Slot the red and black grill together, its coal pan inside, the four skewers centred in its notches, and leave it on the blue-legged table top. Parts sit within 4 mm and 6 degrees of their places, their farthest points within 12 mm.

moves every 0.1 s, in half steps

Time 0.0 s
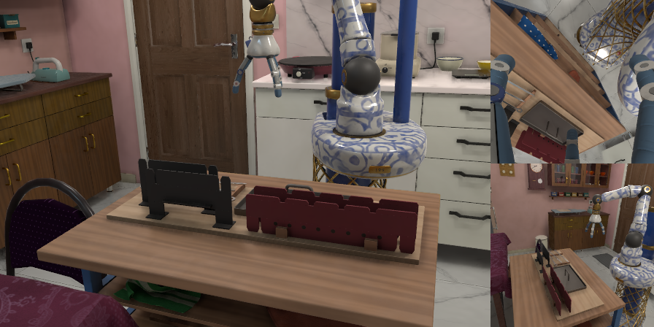C518 R509559598500600500600500492142t500418647i571541647m429541647e569481651

hold
R500494500
R500482500e500484500
R500468500e500466500
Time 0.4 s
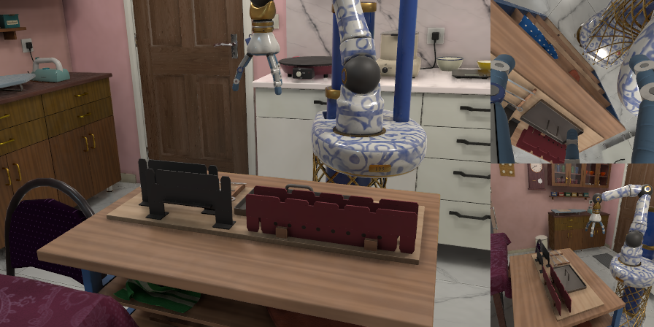C518 R509556598500600500600500492142t500418647i571541647m429541647e569480652

R500454500e500454500
R500444500e503454501
R500448500e500456500
R500456500e500456500
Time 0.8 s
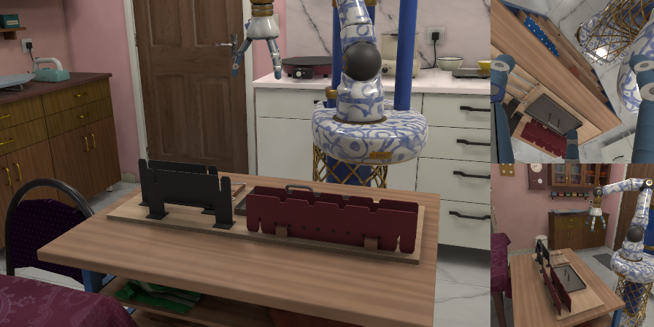C518 R509546598500600500600500492142t500418647i571541647m429541647e569471652

R500458500e500456500
R500458500e500456500
R500458500e500456500
R500468500e497456499
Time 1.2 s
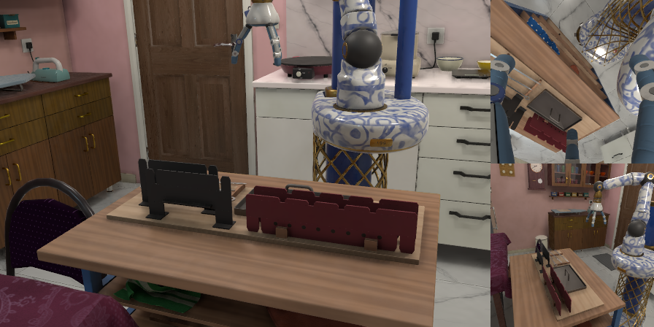C518 R509537598500600500600500492142t500418647i571541647m429541647e569461652

R500482500e497470499
hold
hold
R509500481500506500500t500502500i499499500m501499500
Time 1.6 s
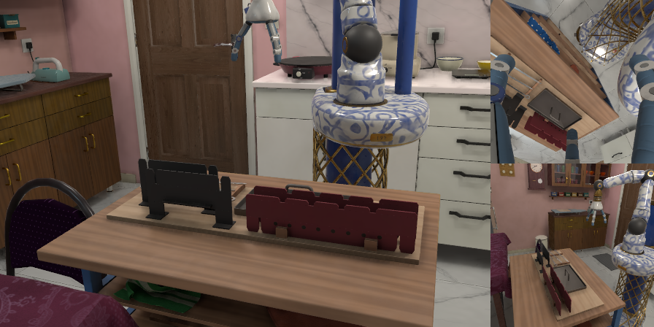C518 R509536598500600500600500492142t500418647i571541647m429541647e569458651

R520500456500514500500t500507500i494497500m506497500
R533498425500526500500t500512500i490494500m510494500
R545498402500538500500t500511500i490495500m510495500
R552498385500550500500t500509500i491495500m509495500
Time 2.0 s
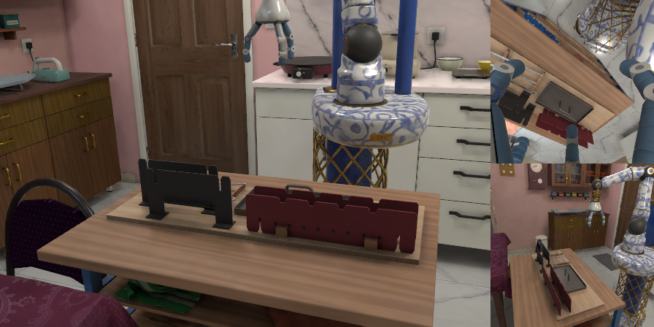C518 R517536581499600501596501471122t500431647i560535647m440535647e570453641

R554500380500558500500t500506500i491495500m509495500
R554498378498564501500t500505500i491494500m509494500
R554498378497568499500t500505500i491495500m509495500
R552498381497572499500t500506500i491495500m509495500
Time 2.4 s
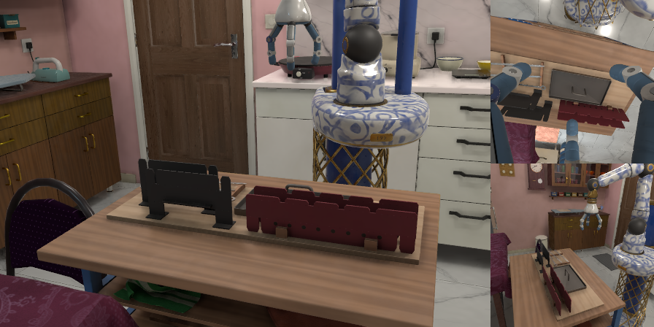C518 R526536560499600501577501436104t500437647i551529647m449529647e573449621

R551500383497574499500t500507500i491495500m509495500
R550500388498574501500t500508500i491494500m509494500
R550498392498572501500t500508500i492495500m508495500
R550498392497572499500t500508500i496498500m504498500
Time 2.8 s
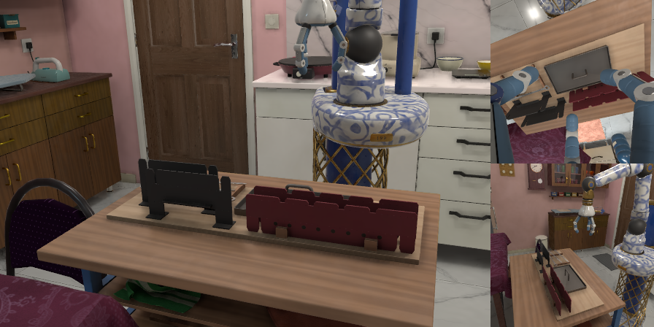C518 R538536534500600501528501404080t500447647i540523647m460523647e578450602

R548498393496572499500t500508500i497498500m503498500
R547500391496574501500t500504500
R547498391498574501500t500505500e537532411
R549498388498572501500t500502499i497499499m503499499e540542408
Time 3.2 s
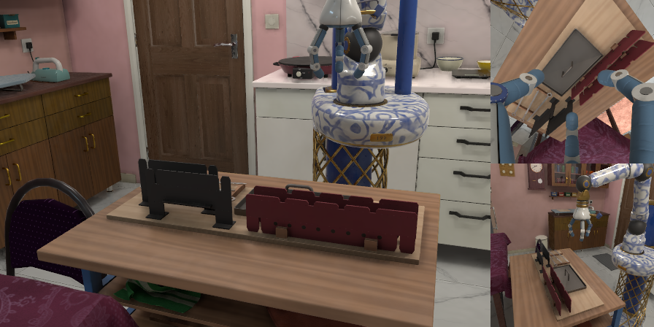C518 R548536511500600501476501403073t500454647i538522647m462522647e584455583

R552500385498572501500t500507499i491495498m509495498
R552508381497572499500t500501500i498499500m502499500
R551522381496570499500t500501500i502501500m498501500
R547550391496566501500
